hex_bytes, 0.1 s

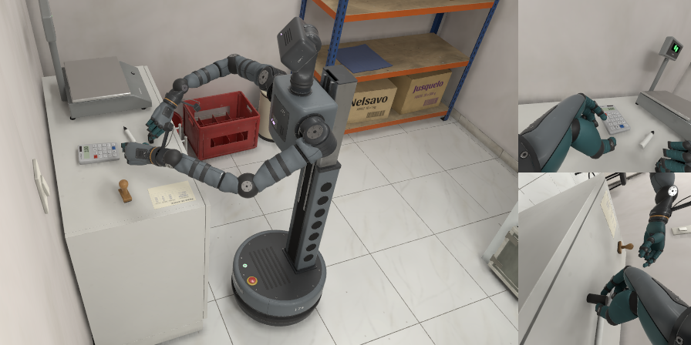R -317 1155 1478, -61 79 -3, 5 0 -100, 5, tips 15 33 124, 16 62 125, 6 44 74, -10 40 65, -22 39 59. L -346 1073 1300, -30 55 77, 95 21 22, 22, tips 15 -21 124, 15 -72 125, 6 -43 75, -10 -40 67, -21 -39 60. Camera 2011, 6 66 75, 100 -9 0

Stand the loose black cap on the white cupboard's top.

7E68007E2800800800FFF8008008008008008008008008008008007F1800800800800800800800800800C56800800800800800800800800800800800800800800800
